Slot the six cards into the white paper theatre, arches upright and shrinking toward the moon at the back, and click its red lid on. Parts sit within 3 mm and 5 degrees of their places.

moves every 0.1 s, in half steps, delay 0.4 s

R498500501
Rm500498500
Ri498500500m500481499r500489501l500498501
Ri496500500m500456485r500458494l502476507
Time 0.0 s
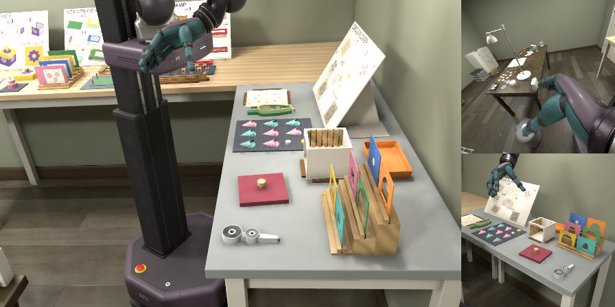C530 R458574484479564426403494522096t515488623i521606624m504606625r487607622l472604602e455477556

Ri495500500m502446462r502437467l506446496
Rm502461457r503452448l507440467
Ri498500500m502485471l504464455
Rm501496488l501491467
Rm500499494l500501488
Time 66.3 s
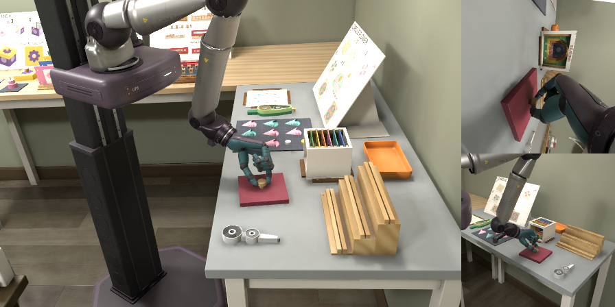C530 R509657485522565427596500528011t515527625i515562626m507543574r490540566l479539560e494539491

Rm500500497r500500497
Rt501509498m500500497r500500497l501501498
Rm500500497r500500497l500500498
hold
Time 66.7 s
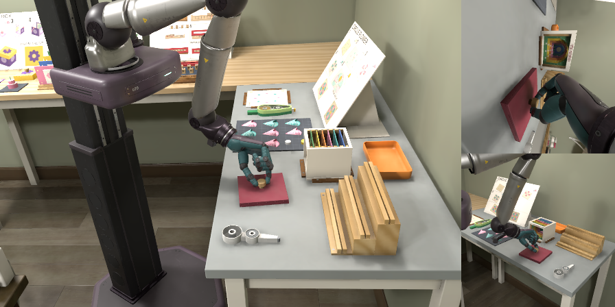C530 R509657485521565428596500528009t515529624i515562626m507544571r490540563l479539557e494539491

R497486500m500500497r500501497l500500498
R497464500
R497432500m500500497l500501498e476426498
R497400500
R504378502m500501498r499501499l500501499
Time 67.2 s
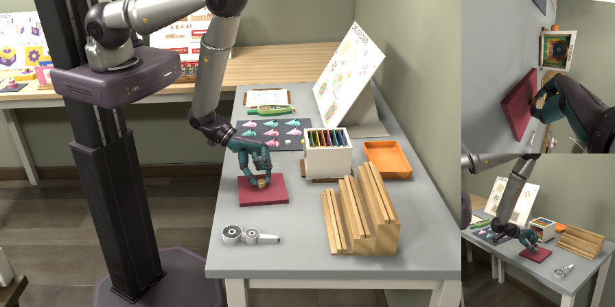C530 R509657485521566428596500528009t515529624i515561626m507544567r490540559l479539554e494538491

R513370507
R537384519500502500500
R567412534500504500500r500502499l500501500
R596446550500506500500e480444559
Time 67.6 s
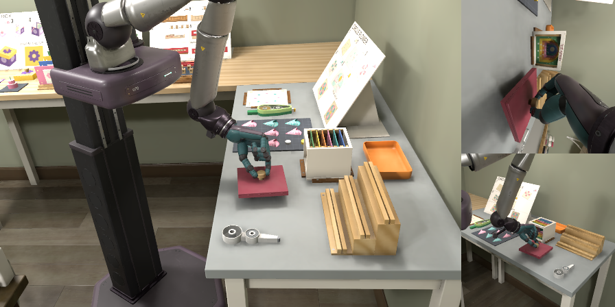C530 R509646485521566428596500528009t515529624i515561626m507544564r490541557l479540551e488523492

R614472559500508500500
R620488561500508500500
R620494561500508500500
R618498561500506500500
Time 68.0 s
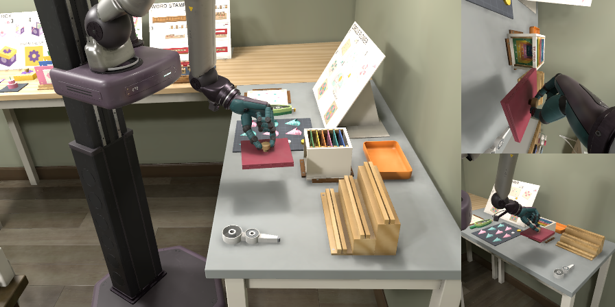C530 R514629487521565427596500527009t515529624i515561626m507545563r490542556l478541551e481506498

R618500561502506499500e536532543
R603508555502506499500e535538536
R578518539e534542524
R546520523e526536518
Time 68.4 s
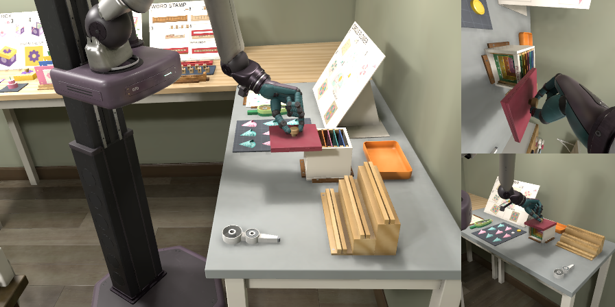C530 R534625497517565426597500523009t515529624i515561626m507545563r490543556l478542551e483504508

R520512510e515522506
hold
hold
hold
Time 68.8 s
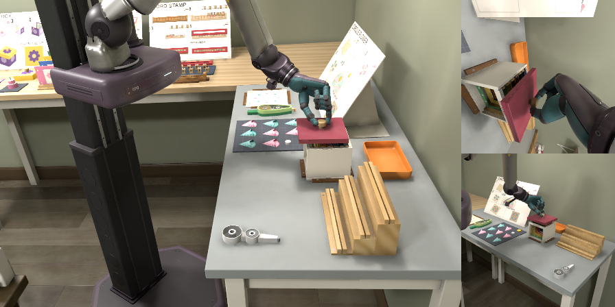C530 R554627507514566426598501519009t515529624i515562626m507545563r490543556l478542551e490511516

hold
R497504500500500497500
R496508498
R498512497
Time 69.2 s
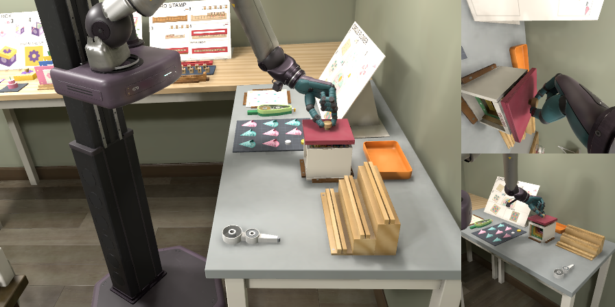C530 R556629508514566426598500519009t515529624i515562626m507545563r490543556l478542551e490512516

R498512497
R497512500
R497512500
R497512500
